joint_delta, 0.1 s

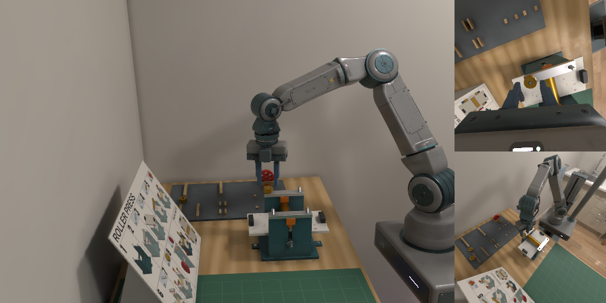R joints 62 30 69 98 152 -73 124, 523 -99 179, -1 1 -100, -93 36 1, 37. Torso joints 401. Base. Camera 790 1139 753, -11 -93 -35, -99 14 -4

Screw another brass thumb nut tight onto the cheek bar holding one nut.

R537512525492485482392509 B500500500
